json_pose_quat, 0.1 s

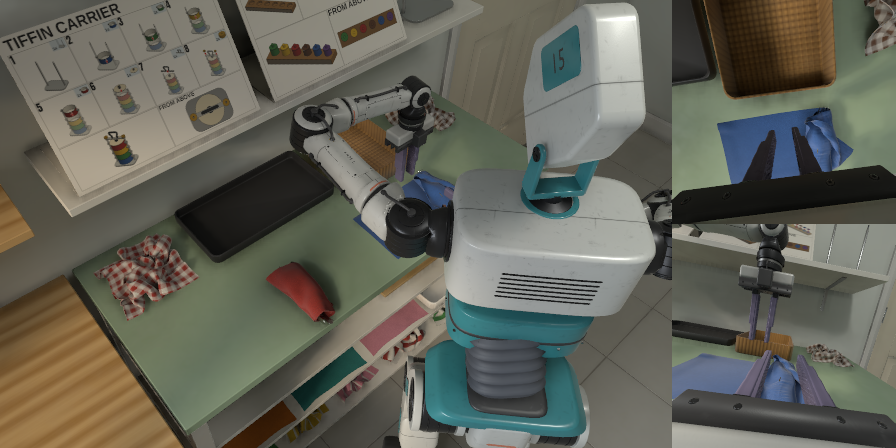R 444 100 859, 68 73 1, 73 -68 3, 47. L 476 238 869, 0 0 -100, 73 -68 0, 30. Base. Camera -703 302 1942, 67 7 -74, 11 -99 0
{"right": {"position": [0.444, 0.100, 0.859], "rotation": [0.274, -0.638, -0.292, -0.658], "gripper": 0.047}, "left": {"position": [0.476, 0.238, 0.869], "rotation": [0.002, 0.917, 0.398, 0.001], "gripper": 0.030}, "base": [0.000, 0.000, 0.000]}

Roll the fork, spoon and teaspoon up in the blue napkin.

{"right": {"position": [0.444, 0.099, 0.855], "rotation": [0.280, -0.647, -0.284, -0.650]}}
